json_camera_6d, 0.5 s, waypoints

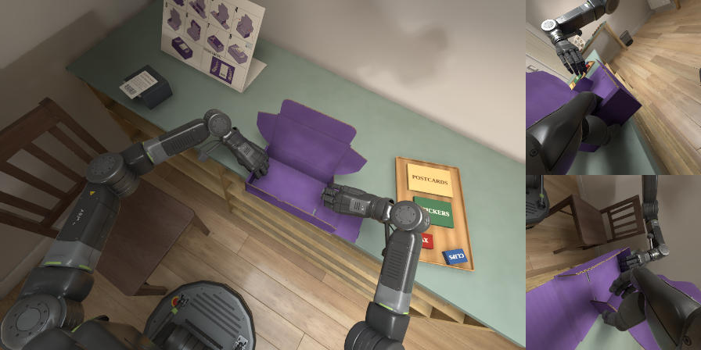R 225 76 767, -4 -13 99, -99 -12 -6, 36, tips 15 21 124, 21 73 125, 4 73 125, -12 73 121, -27 74 109. L -31 -10 858, 12 39 91, -81 -49 32, 3, tips 16 -44 122, 22 -63 125, 4 -61 124, -12 -60 121, -28 -60 109. Base. Camera 1602, 5 -40 -91
{"right": {"position": [0.225, 0.076, 0.767], "rotation": [-0.122, 0.985, 0.121, -0.992, -0.115, -0.056], "gripper": 0.036, "thumb": [0.015, 0.021, 0.124], "index": [0.021, 0.073, 0.125], "middle": [0.004, 0.073, 0.125], "ring": [-0.012, 0.073, 0.121], "little": [-0.027, 0.074, 0.109]}, "left": {"position": [-0.031, -0.010, 0.858], "rotation": [-0.577, 0.776, -0.255, -0.808, -0.494, 0.321], "gripper": 0.003, "thumb": [0.016, -0.044, 0.122], "index": [0.022, -0.063, 0.125], "middle": [0.004, -0.061, 0.124], "ring": [-0.012, -0.060, 0.121], "little": [-0.028, -0.060, 0.109]}, "base": [0.000, 0.000, 0.000]}

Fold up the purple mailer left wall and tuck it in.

{"right": {"position": [0.225, 0.070, 0.804], "rotation": [-0.114, 0.986, 0.120, -0.993, -0.108, -0.056], "gripper": 0.036, "thumb": [0.015, 0.022, 0.124], "index": [0.021, 0.073, 0.125], "middle": [0.004, 0.073, 0.125], "ring": [-0.012, 0.073, 0.121], "little": [-0.028, 0.075, 0.109]}, "left": {"position": [-0.031, -0.010, 0.858], "rotation": [-0.577, 0.776, -0.254, -0.808, -0.495, 0.321], "gripper": 0.000, "thumb": [0.019, -0.076, 0.102], "index": [0.020, -0.041, 0.116], "middle": [0.005, -0.050, 0.119], "ring": [-0.012, -0.056, 0.120], "little": [-0.027, -0.060, 0.109]}, "base": [0.000, 0.000, 0.000]}
